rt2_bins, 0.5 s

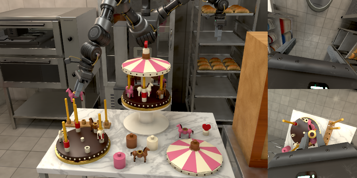R -211 -728 248, -36 -21 -91, -51 86 0, 25. L 527 -24 363, 0 0 -100, 0 100 0, 110. Base. Camera 213 -1803 755, -13 91 -40, 99 13 -2

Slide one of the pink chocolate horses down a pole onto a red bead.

0 121 129 104 128 128 130 204 128 128 128 128 128 128 0 128 128 128
